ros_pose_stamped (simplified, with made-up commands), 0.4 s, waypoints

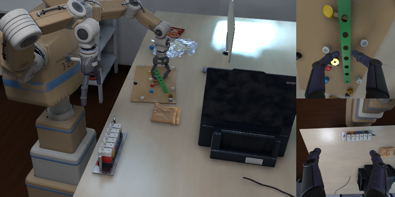R 281 -246 386, 0 0 -100, 0 100 0, 126, tips 0 -74 146, 0 74 147. L 372 534 31, -2 4 -100, 89 46 0, 32, tips 0 25 146, 0 -24 147. Base. Camera 744 -1292 1094, -20 81 -55, 97 25 2
right_pose: {position: {x: 0.2808, y: -0.2458, z: 0.3855}, orientation: {x: 0.000, y: -1.000, z: 0.000, w: 0.001}}
right_gripper: {position: 0.1261}
right_thumb: {thumb_x: 0.0000, thumb_y: -0.0744, thumb_z: 0.1461}
right_index: {index_x: 0.0000, index_y: 0.0737, index_z: 0.1467}
left_pose: {position: {x: 0.3718, y: 0.5340, z: 0.0314}, orientation: {x: -0.517, y: -0.855, z: -0.013, w: 0.019}}
left_gripper: {position: 0.0320}
left_thumb: {thumb_x: 0.0000, thumb_y: 0.0246, thumb_z: 0.1459}
left_index: {index_x: 0.0000, index_y: -0.0240, index_z: 0.1467}
base: {forward: 0.0000, left: 0.0000, turn_left: 0.000}

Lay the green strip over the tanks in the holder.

right_pose: {position: {x: 0.2809, y: -0.2457, z: 0.3855}, orientation: {x: 0.000, y: -1.000, z: -0.001, w: 0.001}}
right_index: {index_x: 0.0000, index_y: 0.0736, index_z: 0.1468}
left_pose: {position: {x: 0.3726, y: 0.5325, z: 0.0239}, orientation: {x: -0.517, y: -0.855, z: -0.013, w: 0.019}}
left_gripper: {position: 0.0325}
left_thumb: {thumb_x: 0.0000, thumb_y: 0.0249, thumb_z: 0.1459}
left_index: {index_x: 0.0000, index_y: -0.0247, index_z: 0.1465}
